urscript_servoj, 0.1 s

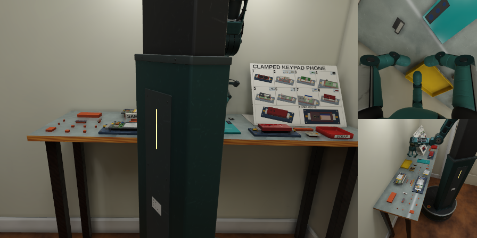R joints -60 14 72 -40 -77 -99, 339 308 59, 1 0 -100, -96 26 -1, 29, tips 0 -23 137, 20 11 136, -20 11 136. Torso joints 790. Base. Camera -434 -438 296, 57 77 -28, 81 -59 3
servoj([-1.0470, 0.2492, 1.2524, -0.6967, -1.3503, -1.7225])
rq_move(204)
set_thumb([0.000, -0.023, 0.137])
set_index([0.020, 0.011, 0.136])
set_middle([-0.020, 0.011, 0.136])
set_torso([0.790])
set_base([0.000, 0.000, 0.0000])

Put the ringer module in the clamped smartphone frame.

servoj([-1.0461, 0.2494, 1.2512, -0.6970, -1.3492, -1.7227])
